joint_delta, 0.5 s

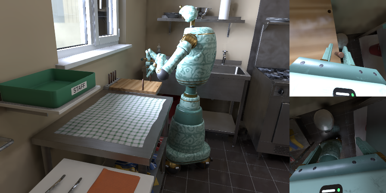R joints 29 -14 14 95 94 154 98, 465 -242 900, 0 0 -100, 0 -100 0, 110. L joints 37 32 -66 131 50 -109 90, 387 72 948, 53 -20 -82, -34 -94 0, 32. Torso joints 396. Base. Camera -38 1885 1413, 23 -91 -34, -97 -26 3

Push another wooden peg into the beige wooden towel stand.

R500500500500500500499500 L527486526535584409545500 B500500500
